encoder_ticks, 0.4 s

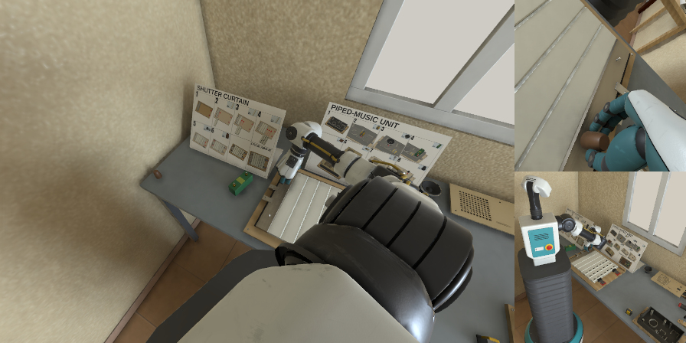R joints -3 50 85 77 -85 -113, 317 -468 832, 19 -15 -97, -21 96 -19, 19, tips 15 26 124, 24 61 125, 6 59 125, -10 43 56, -22 42 51. Torso joints 449. Base. Head -42 54. Camera 44 -54 1542, 44 -39 -81, -67 -74 0
2009,2616,3017,2927,1086,765,19,15,26,124,24,61,125,6,59,125,-10,43,56,-22,42,51,449,0,0,2048,1571,2663

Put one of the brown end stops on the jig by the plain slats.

1927,2660,3071,2958,1261,1009,4,19,48,118,21,49,121,6,49,120,-10,43,55,-21,42,51,449,0,0,2048,1571,2663
